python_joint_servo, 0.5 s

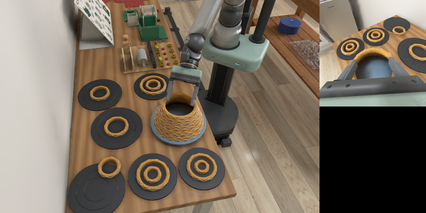R joints -8 23 -12 117 133 20 41, 656 17 958, 79 15 -60, 19 -98 -1, 83. Torso joints 459. Camera 1236 255 1621, -58 -33 -75, -49 87 0
arm.servo_j([-0.137, 0.408, -0.209, 2.051, 2.322, 0.344, 0.713])
arm.gripper.move(0.083)
torso.move(0.459)

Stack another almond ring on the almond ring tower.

arm.servo_j([0.149, 0.314, 0.054, 2.017, 1.375, 0.196, 1.557])
arm.gripper.move(0.073)
